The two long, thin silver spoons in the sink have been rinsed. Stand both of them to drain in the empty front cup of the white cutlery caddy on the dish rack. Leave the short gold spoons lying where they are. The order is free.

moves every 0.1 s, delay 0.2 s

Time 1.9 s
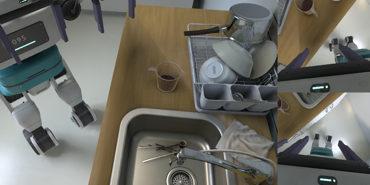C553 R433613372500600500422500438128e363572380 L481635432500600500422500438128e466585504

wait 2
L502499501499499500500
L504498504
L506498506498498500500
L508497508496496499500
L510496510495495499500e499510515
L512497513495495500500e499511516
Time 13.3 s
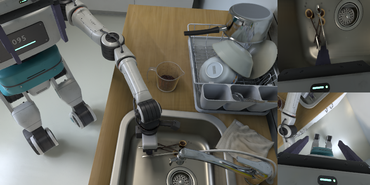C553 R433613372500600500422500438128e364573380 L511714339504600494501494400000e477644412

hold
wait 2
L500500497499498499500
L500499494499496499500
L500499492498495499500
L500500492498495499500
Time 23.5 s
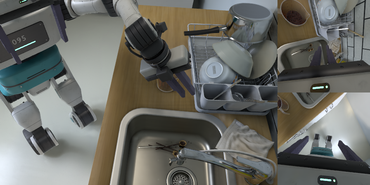C553 R433613372500600500422500438128e364573380 L535646356550587498583451473020e481610426

L464530490514539517500
L463534489512540517500
L464537490509540516500
L466540489506538515500
L473543490504531513500
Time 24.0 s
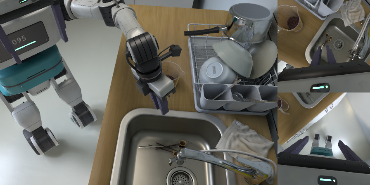C553 R433613372500600500422500438128e364573380 L515662351519598499546490412020e480618420

L481548490502523510500
L491552492501514506500
L498554493500506502500
L502552495
L502547497500500500500
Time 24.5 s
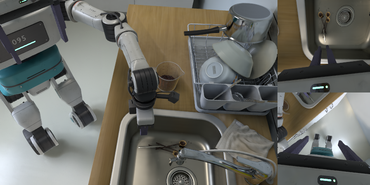C553 R433613372500600500422500438128e363573380 L505688346500600500504500400020e481632416

L501540498
L500531499
L501521500
L501512500
L500506500
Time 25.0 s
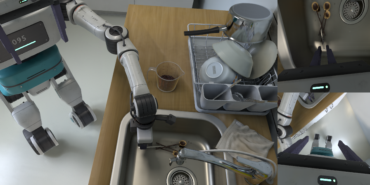C553 R433613372500600500422500438128e363573380 L505711344500600500503500400020e482642416

hold
hold
hold
L501501500
L500503500
L500505500
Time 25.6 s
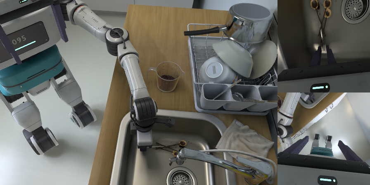C553 R433613372500600500422500438128e364573380 L505713344500600500504500400020e482643416

L500506500
L500506500
L500504500
L500502500
hold
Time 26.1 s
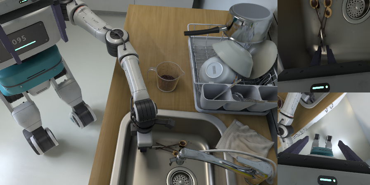C553 R433613372500600500422500438128e364573380 L505716344500600500504500400020e482644416

hold
L500500500500500500480
hold
hold
hold
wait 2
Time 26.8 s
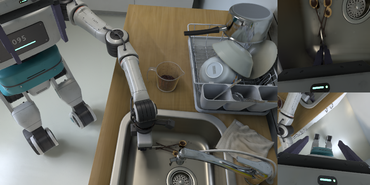C553 R433613372500600500422500438128e364573380 L505716344500600500504500400005e482644416

hold
L500497500499500502500
L499494500498500504500
L499489500497500508500
L499484499496499511500
L498482499496499511500
